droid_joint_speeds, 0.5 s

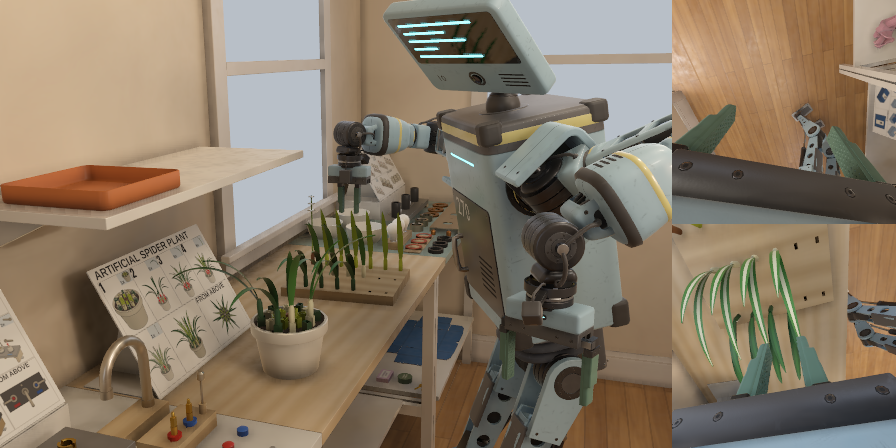R joints 111 97 -94 124 -86 93 141, 299 -463 267, 3 4 -100, -92 40 -1, 31. L joints 56 133 -73 136 97 -57 45, 137 524 227, -1 2 -100, 63 -78 -2, 110. Torso joints 504. Base. Camera 517 1375 686, -9 -97 -24, -99 10 -2

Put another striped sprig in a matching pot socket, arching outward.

[0.09, 0.38, -0.11, -0.19, -0.11, 0.03, -0.44, 0.72, -0.02, -0.02, 0.00, -0.01, -0.02, 0.00, 0.02, 0.00, 0.005, 0.000, 0.000, 0.000]
